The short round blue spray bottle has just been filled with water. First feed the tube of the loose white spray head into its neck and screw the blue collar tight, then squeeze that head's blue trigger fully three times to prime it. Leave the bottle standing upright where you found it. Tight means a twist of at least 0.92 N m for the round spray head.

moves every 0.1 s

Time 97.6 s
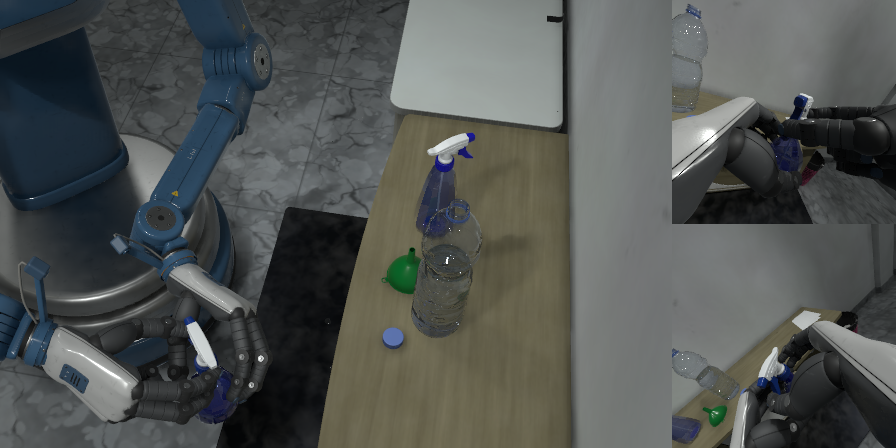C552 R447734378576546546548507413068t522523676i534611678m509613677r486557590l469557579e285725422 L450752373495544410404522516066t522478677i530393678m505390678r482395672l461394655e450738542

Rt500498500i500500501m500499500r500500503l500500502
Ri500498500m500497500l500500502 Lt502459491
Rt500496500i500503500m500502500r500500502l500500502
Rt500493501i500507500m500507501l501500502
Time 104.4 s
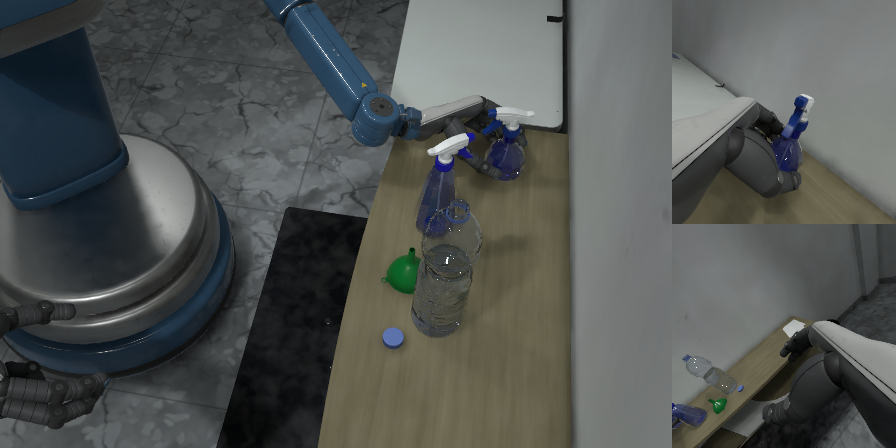C552 R411716371576546546549507413100t521506677i534627678m509627678r486557594l470555585e251705417 L584770508575549454439523424066t521478677i530393678m505390678r482395672l461394655e459721601

L500500500
L500501500
L499502500
L499498500
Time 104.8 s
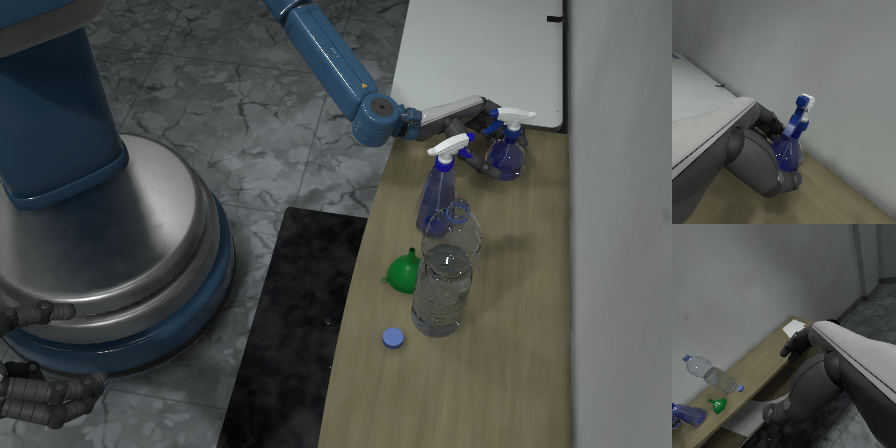C552 R411716371576546546549507413100t521506677i534627678m509627678r486557594l470555585e251705417 L584770507575549454439523424065t521478677i530393678m505390678r482395672l461394655e459721601

hold
hold
hold
hold
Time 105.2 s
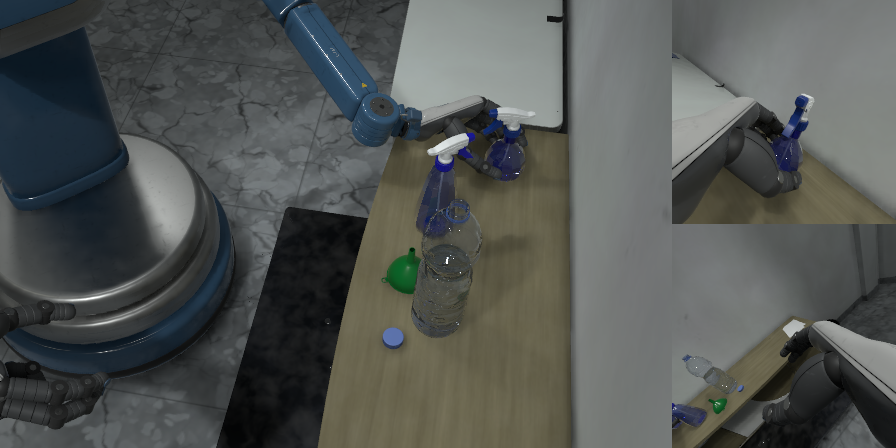C552 R411716371576546546549507413100t521506677i534627678m509627678r486557594l470555585e251705417 L584770507574549454439523424065t521478677i530393678m505390678r482395672l461394655e459721601

hold
L500499500t502463492i499519496m501512497
Lt500483498i499509499m501506499r500502500
Lt499500500i500500501m500500501r500499500
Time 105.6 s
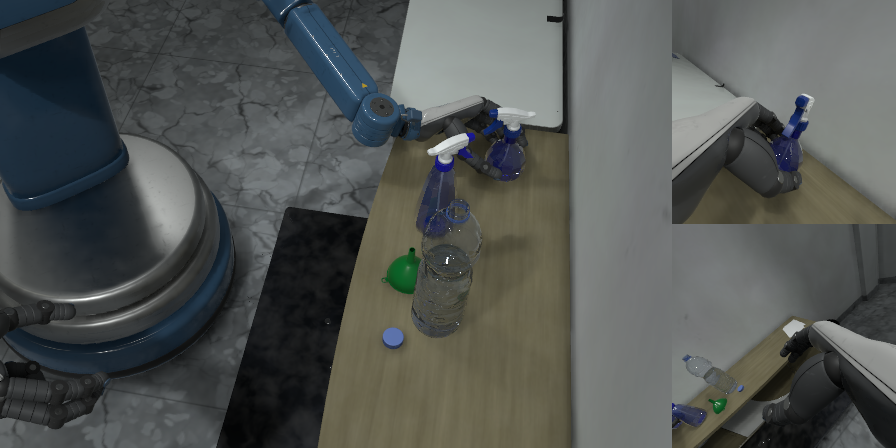C552 R411716371576546546549507413100t521506677i534627678m509627678r486557594l470555585e251705417 L584770507574549454439523424066t521479677i530393678m506389678r482395672l461394655e459721601

Lt500501500i500499500m500499500l500499500
Lr500499500
L499499501t500499500i500500499m500500499r500499500l500498500
Lt500499500i500499500m500499500r500498500l500497500
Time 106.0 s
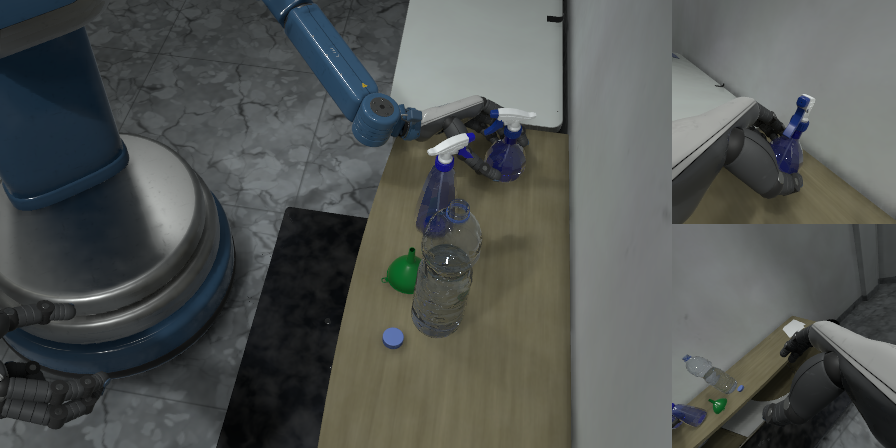C552 R411716371576546546549507413100t521506677i534627678m509627678r486557594l470555585e251705417 L584770507574549454439522424072t522482677i531390678m505387678r482393672l461393655e459721601

Lt499503500i500495500m500495500r500493500l500493500
Lt499505499i499491499m500491499r500488500l500488500
Lt499509499i499489499m500489499r500488500l500486500
Lt500506500m500494500r500491500l501493501
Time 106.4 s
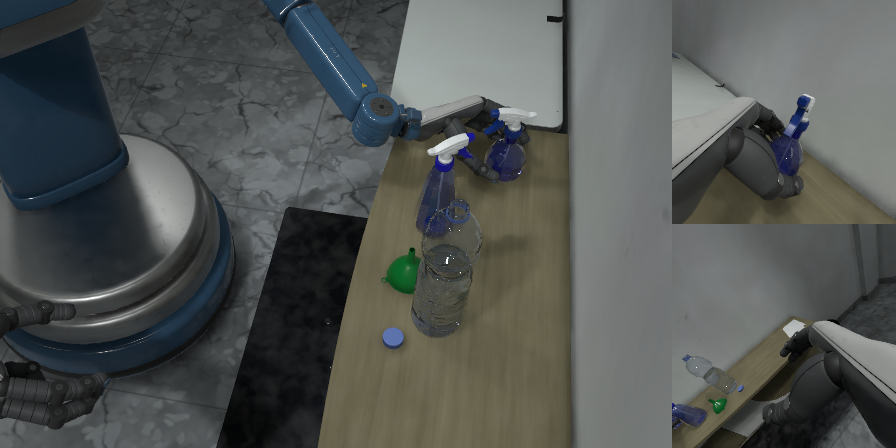C552 R411716371576546546549507413100t521506677i534627678m509627678r486557594l470555585e251705417 L584770507575548454439523424087t521488676i530381678m505378678r482381672l461379655e459721601

Lt500502500m500499500
Lm500502500l499498500
Li500500501l499497499
hold
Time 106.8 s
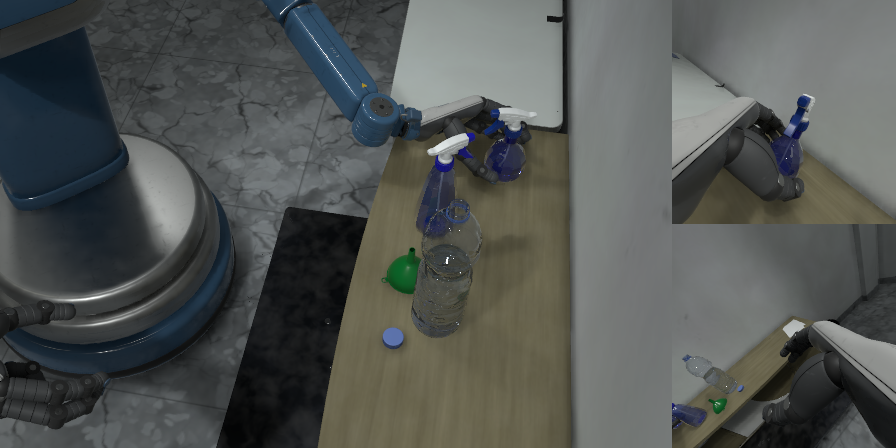C552 R411716371576546546549507413100t521506677i534627678m509627678r486557594l470555585e251705417 L584770508575548454439523424091t521490676i530377678m505377678r482377672l461375656e459721601

L499498500
hold
hold
hold
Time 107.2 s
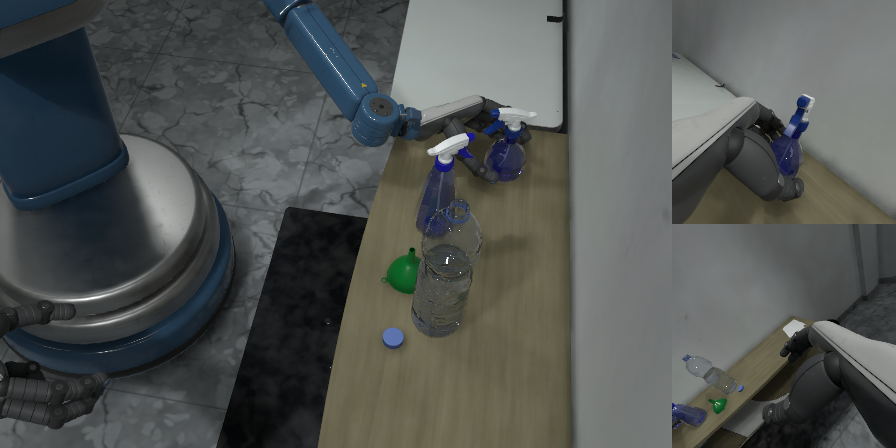C552 R411716371576546546549507413100t521506677i534627678m509627678r486557594l470555585e251705417 L584770507575548454439522424091t521490676i530378678m505377678r482377672l461374655e459721601

hold
hold
L499499500
hold
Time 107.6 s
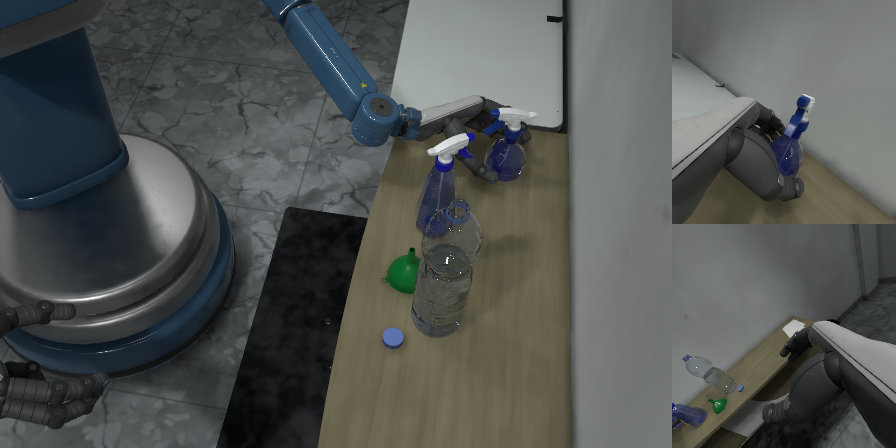C552 R411716371576546546549507413100t521506677i534627678m509627678r486557594l470555585e251705417 L584770507575548454439523424091t521490676i530378678m505377678r482377672l461374655e459721601

hold
L496498503l500499500
L492496506t500504500i500496499m500496500r500496500l500498500
L486495510t500505500i500494499m500494500r500494500l500496499
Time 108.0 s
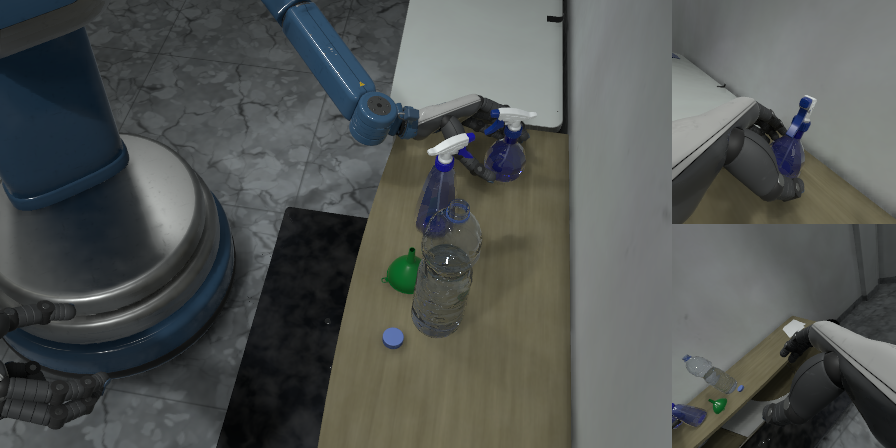C552 R411716371576546546549507413100t521506677i534627678m509627678r486557594l470555585e251705417 L583769509574549454439522424093t521491676i530377678m505376678r482376672l461373655e458721602

L481493514i500495500l500496499e489494516
L475491519e480495520
L471487522499500500500e465499520
L467484525498501501500e461495524
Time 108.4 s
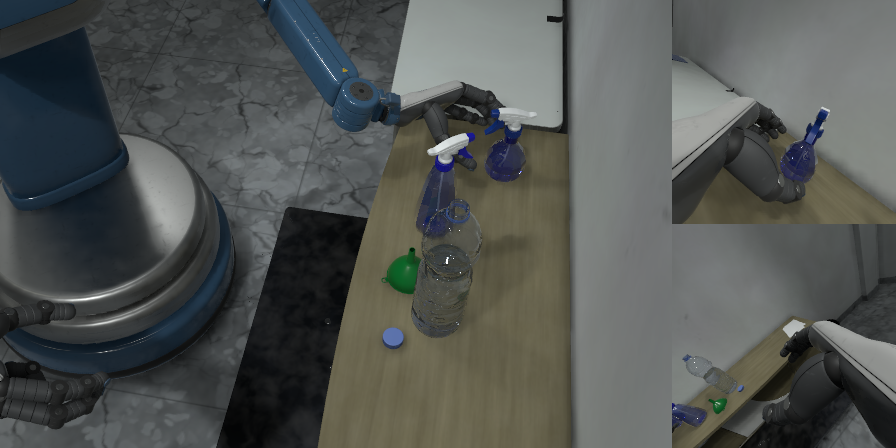C552 R411716371576546546549507413100t521506677i534627678m509627678r486557594l470555585e251705417 L573766516574549454439522424101t521494676i530372678m505372678r482371672l461371654e449719611

L464479527498501501500e466486531
L462474529e470479536
L460473530499500500500
L463474528499500499500e454486523
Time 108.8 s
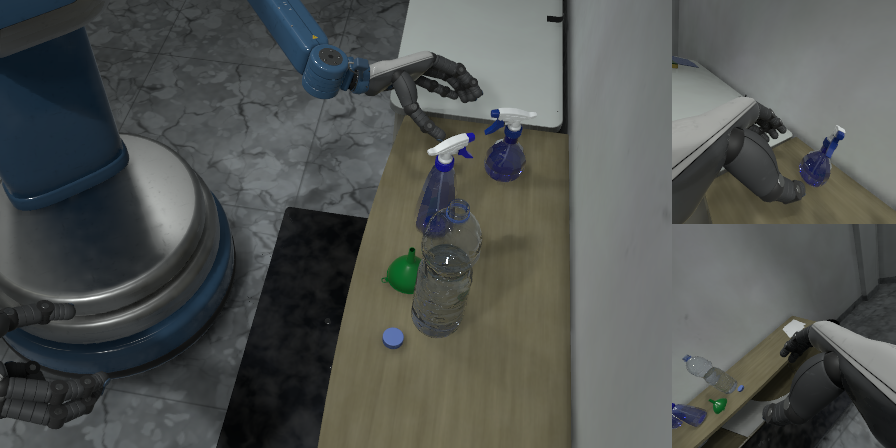C552 R411716371576546546549507413100t521506677i534627678m509627678r486557594l470555585e251705417 L557756528573550453438520424101t521495676i530372678m505372678r482371672l461371654e435711625

L468477523500500498500e453492513
L477483517501499497500e467494508
L485488511502499497500
L493495506
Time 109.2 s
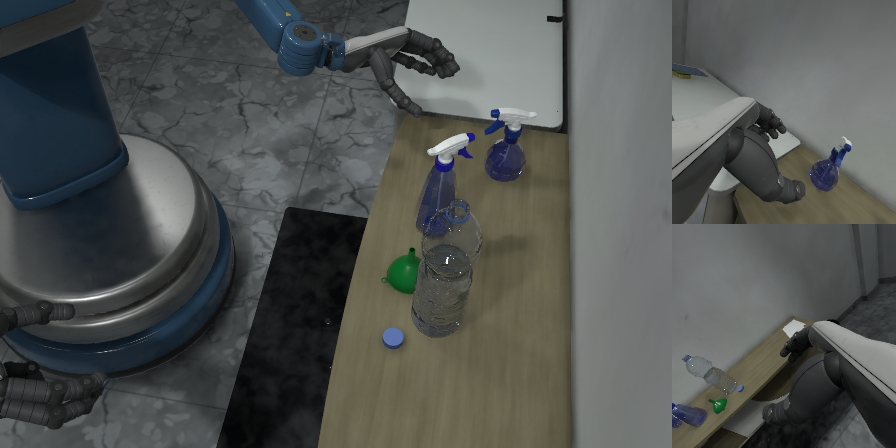C552 R411716371576546546549507413100t521506677i534627678m509627678r486557594l470555585e251705417 L547749536574549454439522424101t521495676i530372678m505372678r482371672l461371654e421708630

hold
hold
hold
L499499500
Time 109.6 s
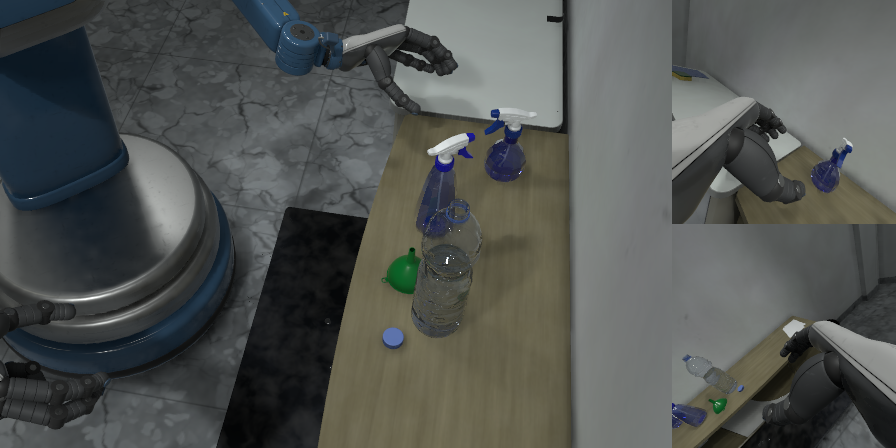C552 R411716371576546546549507413100t521506677i534627678m509627678r486557594l470555585e251705417 L547749537575549455439523424101t521495676i530372678m505372678r482371672l461371654e420708631

hold
hold
hold
hold
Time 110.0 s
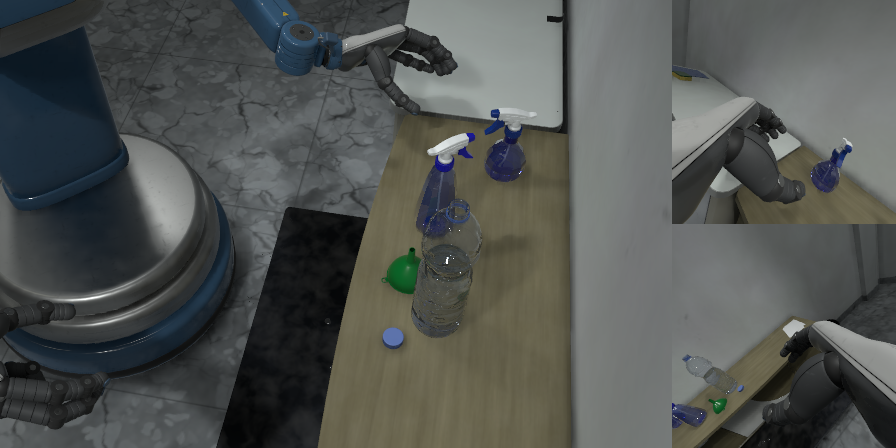C552 R411716371576546546549507413100t521506677i534627678m509627678r486557594l470555585e251705417 L547749536575549455439523424101t521495676i530372678m505372678r482371672l461371654e420708631

hold
hold
hold
hold
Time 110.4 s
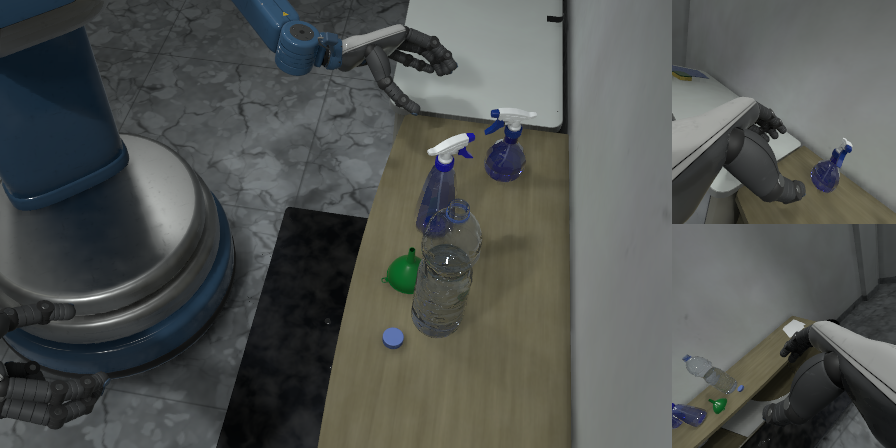C552 R411716371576546546549507413100t521506677i534627678m509627678r486557594l470555585e251705417 L547749536575549455439523424101t521495676i530372678m505372678r482371672l461371654e420708631

hold
hold
hold
hold
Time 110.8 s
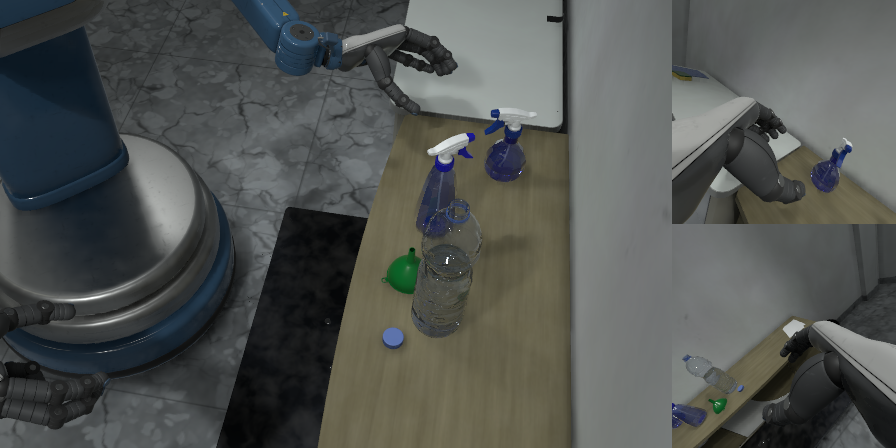C552 R411716371576546546549507413100t521506677i534627678m509627678r486557594l470555585e251705417 L547749536575549455439523424101t521495676i530372678m505372678r482371672l461371654e420708631

done
